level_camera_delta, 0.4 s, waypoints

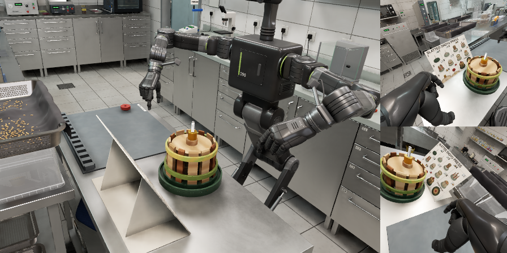R -133 539 1288, 9 99 -5, -37 -1 -93, 48, tips 15 4 124, 15 91 125, 7 43 74, -10 40 66, -21 40 59. L 258 448 779, -10 90 41, 97 0 23, 43, tips 15 -7 124, 15 -87 125, 6 -44 74, -10 -40 66, -22 -39 60. Base. Camera 741, 2 45 89, 100 -5 0

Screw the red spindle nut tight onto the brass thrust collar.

R429539625501484504501t500500500i500500500m500500500r500500499l500500500 L500500500500500500499t500500500m500500500r500500499l500500500 B500500500
